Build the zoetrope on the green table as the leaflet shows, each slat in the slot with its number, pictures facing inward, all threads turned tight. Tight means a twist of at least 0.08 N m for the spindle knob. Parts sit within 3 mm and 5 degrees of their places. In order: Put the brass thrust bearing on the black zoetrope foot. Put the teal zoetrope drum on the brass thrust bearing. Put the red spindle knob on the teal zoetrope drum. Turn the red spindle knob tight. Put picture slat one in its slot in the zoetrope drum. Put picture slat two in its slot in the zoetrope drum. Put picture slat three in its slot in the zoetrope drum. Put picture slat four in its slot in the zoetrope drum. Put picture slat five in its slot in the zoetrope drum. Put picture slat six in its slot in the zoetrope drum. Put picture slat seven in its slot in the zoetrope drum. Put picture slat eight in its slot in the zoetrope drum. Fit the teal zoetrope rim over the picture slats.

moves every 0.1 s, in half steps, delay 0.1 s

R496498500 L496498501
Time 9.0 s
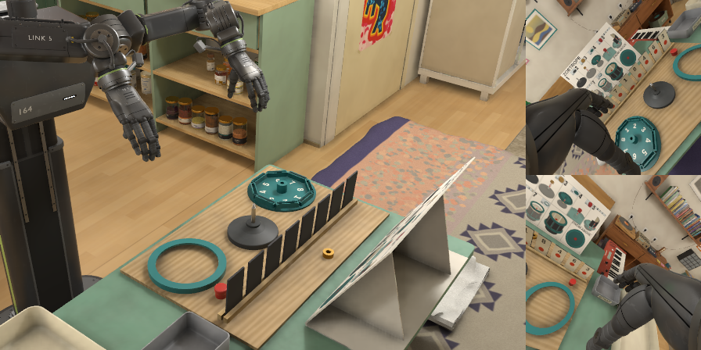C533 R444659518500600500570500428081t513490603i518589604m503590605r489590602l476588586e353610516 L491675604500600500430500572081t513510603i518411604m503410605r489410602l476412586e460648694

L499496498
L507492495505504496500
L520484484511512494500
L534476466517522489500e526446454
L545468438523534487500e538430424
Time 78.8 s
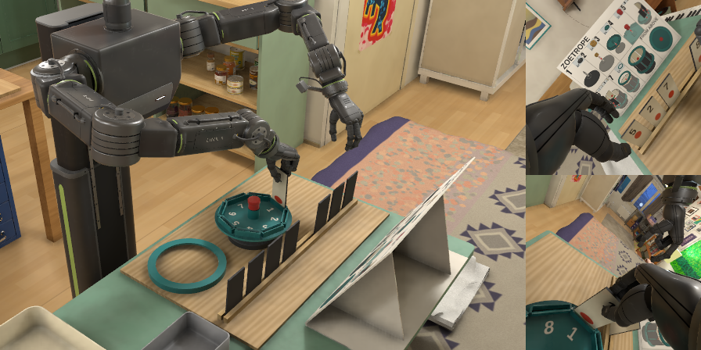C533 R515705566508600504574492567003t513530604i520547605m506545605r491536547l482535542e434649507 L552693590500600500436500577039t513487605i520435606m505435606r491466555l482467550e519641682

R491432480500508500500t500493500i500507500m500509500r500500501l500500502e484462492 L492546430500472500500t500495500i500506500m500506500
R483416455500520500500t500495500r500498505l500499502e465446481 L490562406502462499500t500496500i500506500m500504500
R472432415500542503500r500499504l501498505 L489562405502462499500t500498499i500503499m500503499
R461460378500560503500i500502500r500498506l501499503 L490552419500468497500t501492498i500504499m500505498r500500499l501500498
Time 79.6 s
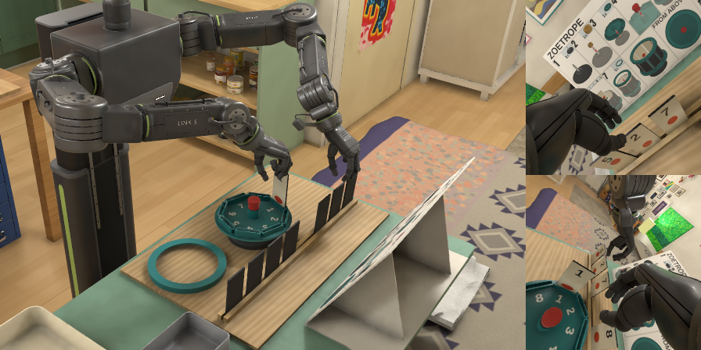C533 R508692543506600501594494534018t513524604i520554605m506555605r491534554l482533547e419638499 L551705572500600500418499558015t513474604i520447605m505446605r491466555l482467550e524643659

R451504339499582506500l500500501e425496477 Lt500504501r500500501
R452504338501582504500l500500501e433502481
R451504336501582504500l500500501e444504486
R452506338501580504500l500500501e453506489 L498498501
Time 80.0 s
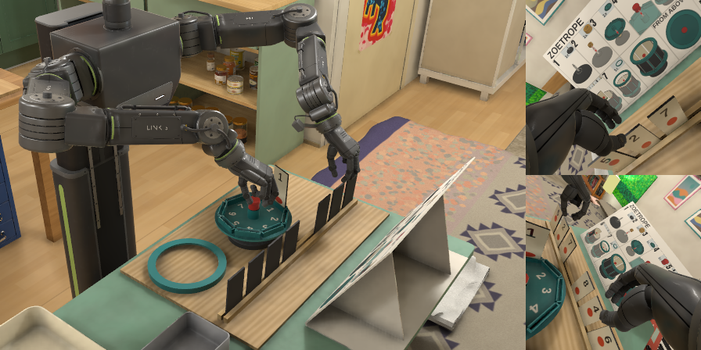C533 R500692515503600500599497486018t513524604i520555605m506555605r491534555l482533548e403637494 L551706571500600500418500558017t513475604i520446605m505446605r492466555l482467550e525644659

R453528350502576506500e467514491
R460552369501568504500l501500501e483524493
R470572409501548504500e497528495
R483578448
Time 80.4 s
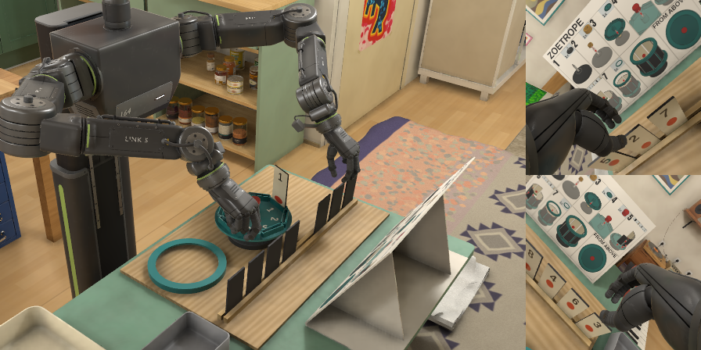C533 R493697492501600501586500449018t513524604i520555605m506555605r491534555l482533549e398640493 L551706571500600500418500558017t513475604i520446605m505445605r492466555l482467550e525643659

R492558479498510501500
R497534495
hold
hold
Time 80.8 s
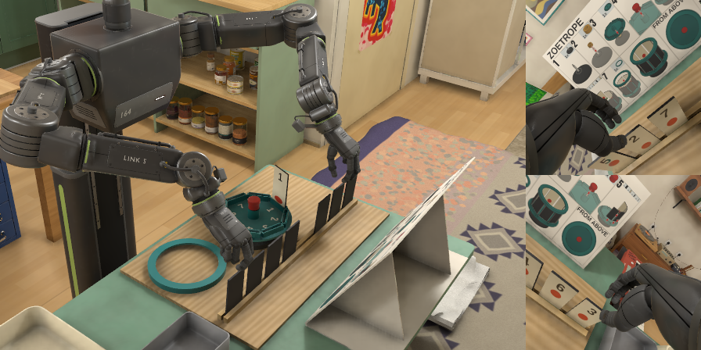C533 R492706487500600500582500442018t513524604i520555605m506555605r491534555l482533550e399643493 L551706571500600500418500557017t513475604i520446605m505445605r492466555l482467550e525644659

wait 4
R500498503
L500500503
hold
R500498503
hold
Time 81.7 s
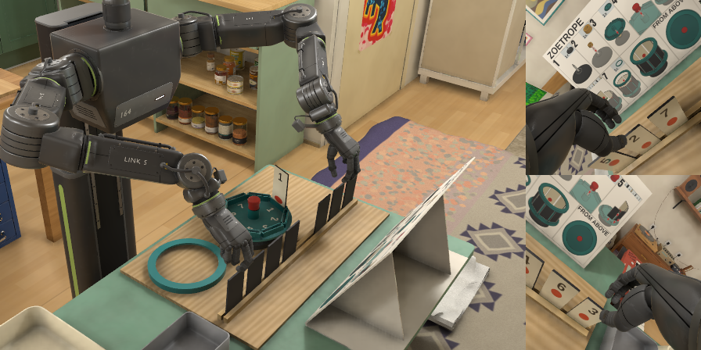C533 R492706488500600500582500442018t513524604i520555605m506555605r491534555l482533550e399643493 L551706571500600500418500558017t513475604i520446605m505445605r492466555l482467550e525644659

hold
L498522504
L498544504
L498566504500498500500
L498568504t500498500i500502500m500502500e503528483
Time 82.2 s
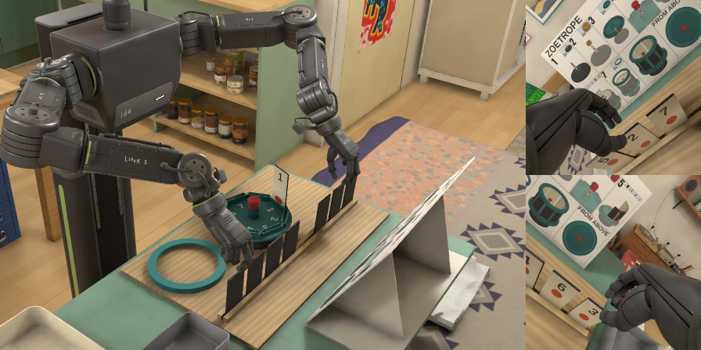C533 R492706488500600500582500442018t513524604i520555605m506555605r491534555l482533550e399643493 L551710572500600500418500557017t513475604i520446605m505445605r492466555l482467550e525646659

L497552502499500498500t500496500i500504500m500504500
hold
Lt500496500i500504500m500504500
L498500501500500500500t500497500i500504500m500504500
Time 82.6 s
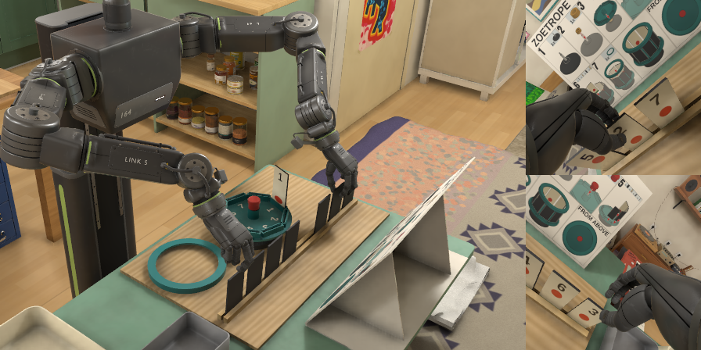C533 R492706488500600500582500442018t513524604i520555605m506555605r491534555l482533550e399643493 L551718572500600500418500557011t513473604i520449605m505448605r492466555l482467550e525649657

Lt500497500i500504500m500504500
Lt500497500i500505500m500504500
Lt500497500i500505500m500504500
Lt500496500i500505500m500504500
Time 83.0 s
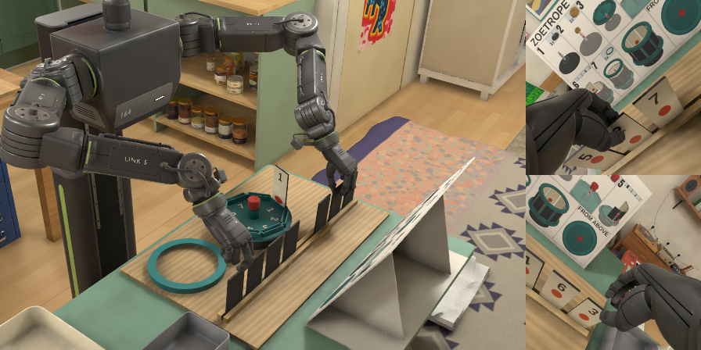C533 R492706488500600500582500442018t513524604i520555605m506555605r491534555l482533550e399643493 L551718572500600500418500557003t513469604i520454606m505453605r492466555l482467550e525649657

Lt499500500i500501500m500501500
Lt500494498i499503499m500501499l500500499
R498502501 L498496504t501488495i498505497m499504497r500500498l500500498
R501522502 L498478504t502484494i498507497m499506497l501500498
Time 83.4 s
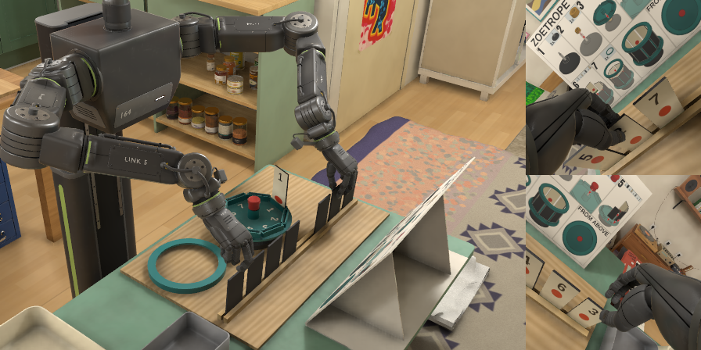C533 R492706488500600500582500442018t513524604i520555605m506555605r491534555l482533550e399643493 L551718572500600500418500557001t513469604i520455606m506455605r492466555l482467550e525649657

R503546500 L493450505t502486495r500500497l501500498
R503564500 L478416503500498500500i499508497m500506497l501499498
R501568502t500502500i500497500m499497500 L457394498502490496500r500500498
R498550501t500504500i500495500m499495500 L435398463509464491500r500500498l500500498e492434433
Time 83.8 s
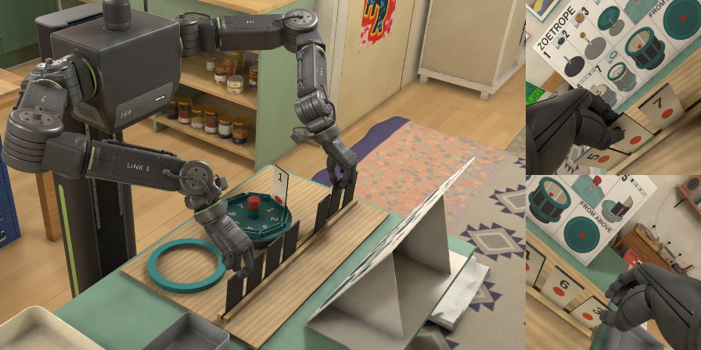C533 R493711488500600500582500442018t513524604i520555605m506555605r491534555l482533550e401646493 L550712572500600500418500557000t513467604i520455606m505455605r492466553l482467548e525646659

Rm500495500 L417418424514438485500t501486495r500500498l500500498e474410345
Rt500503500i500495500m500495500 L407448399517428483500e450400290
R496506498t500503500i500495500m500495500 L405468396518432480500r500500498l500500498e423402283
Rt500503500i500495500m500495500 L406486415513452484500e415422320
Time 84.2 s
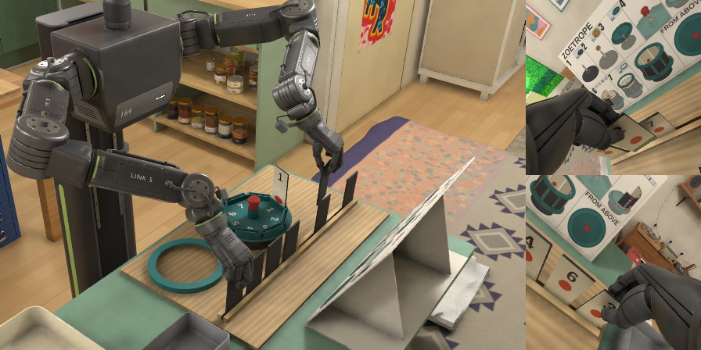C533 R493718488500600500582500442008t513528604i520549605m505549605r491534555l482533550e402649493 L538698562505600507405503531000t513467604i521456605m506455605r492466550l482467545e519630635

Rt499503500i500494500m500495500 L407498438e419440364
Rt499504501i500495500m500495500 L412508459t502486495r500499498l500499499e429456403
Rt500501500i500498499m500499499 L424512472e442468428
Rt501507498i499497498m500498498r500500499 L449510482e459480453
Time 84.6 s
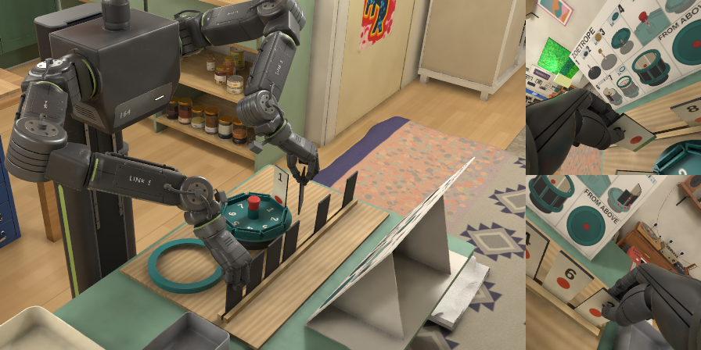C533 R493718487500600500582500442002t512530605i520544606m505544606r491534555l482533550e402649493 L524698551510599513401508516000t513467604i521456605m506455605r492466548l482466544e507621616

Rt502513494i498495497m499495496r500500497l500500498
Rt502516493i499496497m499494497 L488502496
hold
Rt502517494i499493497m500493498r500500498l501500498
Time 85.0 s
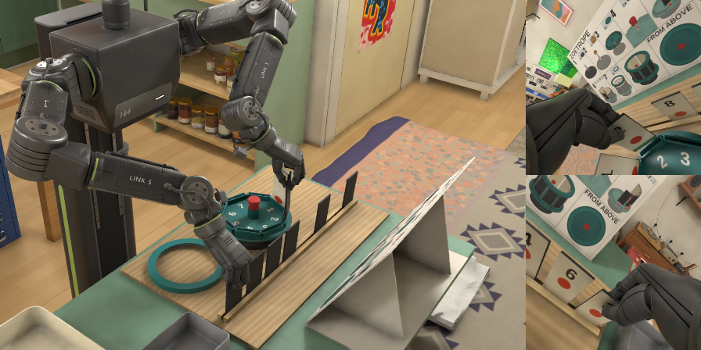C533 R493718487500600500582500442000t513531604i519543606m505543604r491534553l482533548e402649493 L519699549510599513401508515000t513467604i521456605m506455605r492466548l482466543e505620613

Rt502515495i498491497r500500498
Rm500492497r500500498l501500498
hold
R500498503t501516494i497492497r500500498l500500498 L500500503500496500500
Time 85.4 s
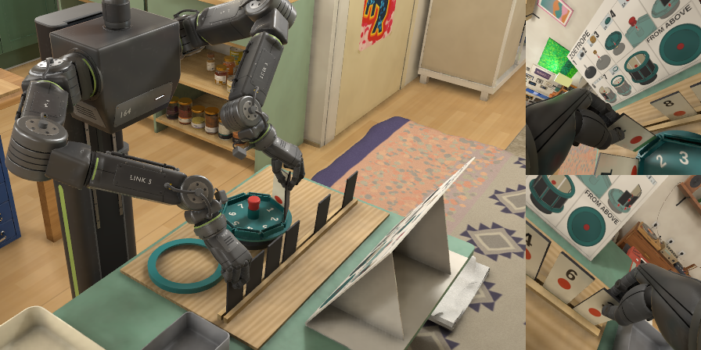C533 R493718487500600500582500442000t513531604i521543606m506543605r492534551l483533546e402649493 L519699549509599513401507515000t513467604i521456605m506455605r492466548l482466543e505620613

L498500504503490500500e488500486
L496502505504488499500
Rt502517494i498493497m499494497r500501498l500501499 L496502505e479492481
L496504505e484494484
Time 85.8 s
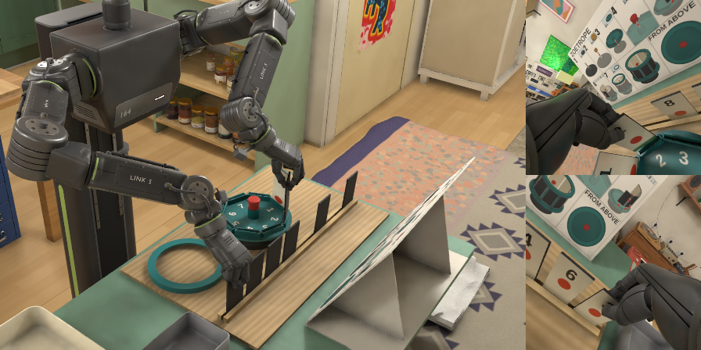C533 R493718487500600500582500442000t513531604i520543606m506543605r492533549l482533544e402649493 L519699549509599514401507512000t513467604i521456605m506455605r492466548l482466543e503620612

L498508504
L498510501
L499510498
L499510498497500500500
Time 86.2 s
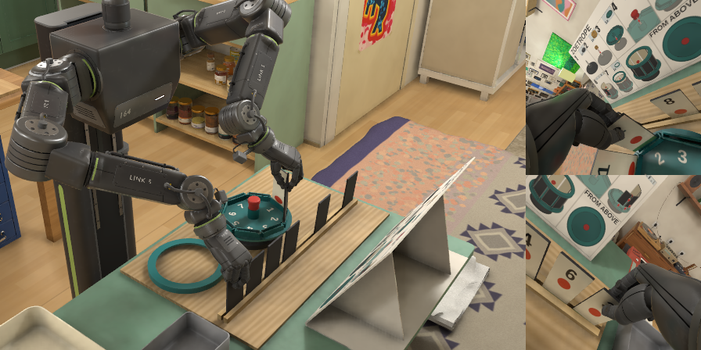C533 R493718487500600500582500442000t513531605i520543606m506543605r492534548l482534544e402649493 L518701549509598515401507510000t513467604i521456605m506455605r492466548l482466543e501619610

hold
L498506504493500500500
L500504510488500501500t503486494i497508496r500499499l500499499
L500506514484500502500
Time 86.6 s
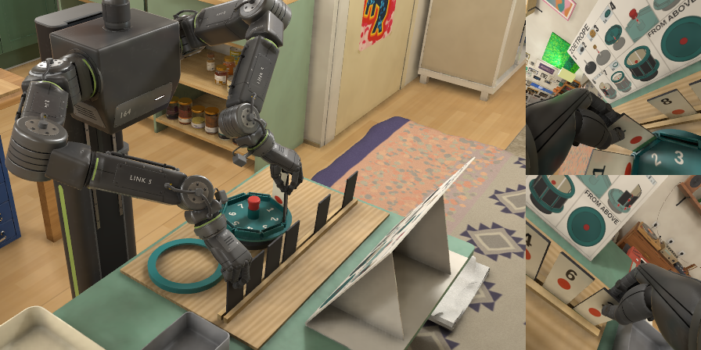C533 R493718487500600500582500442000t513531605i520543606m506543605r492534548l482534544e402649493 L518702549509599514401508510000t513467604i521456605m506455605r492466548l482466543e501620609

L501506519482500503500
L503508518483500504500
L503508515485500503500e522508524
L501506512e519510516
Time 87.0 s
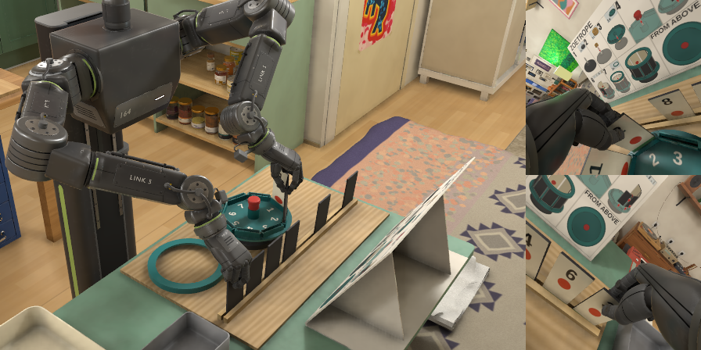C533 R493718487500600500582500442000t513531605i520543606m506543605r492534548l482534544e402649493 L518703551508600506401507509000t513467604i519456605m506455605r492465547l481465542e504619613

L500504507
hold
L501500504
hold
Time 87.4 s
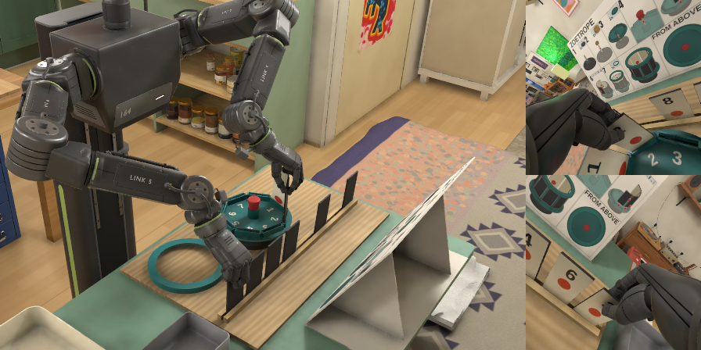C533 R493718487500600500582500442000t513531605i520543606m506543605r492534548l482534544e402649493 L519704551507600502401507509000t513467604i519456605m506455605r492465547l481465542e506620615

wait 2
Lt503487495i499507497r500499500
Lt501494498i499504499m499503499
Lt500501500i499500500m500499500r500501500
Li499499500r500501500
